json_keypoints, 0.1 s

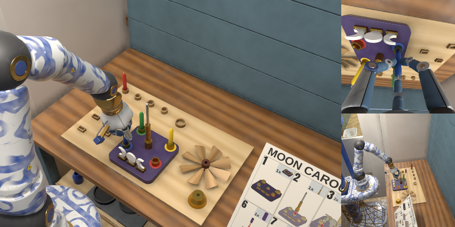R 438 69 101, 27 3 -96, 34 93 12, 9, tips 0 -12 146, 11 6 146, -12 7 146. Camera -69 -437 921, 58 39 -72, 58 -81 3
{"arm": {"points": [406.0, 65.7, 216.2, 432.9, 55.4, 98.8, 442.9, 82.7, 102.3], "thumb": [0.0, -12.3, 145.9], "index": [10.5, 6.1, 146.3], "middle": [-11.9, 6.6, 145.7]}}

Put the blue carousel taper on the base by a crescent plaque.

{"arm": {"points": [406.4, 65.9, 206.9, 434.6, 59.9, 90.0, 441.5, 78.5, 92.4], "thumb": [0.0, -2.0, 141.0], "index": [-3.0, -3.9, 137.7], "middle": [0.7, -0.4, 138.6]}}
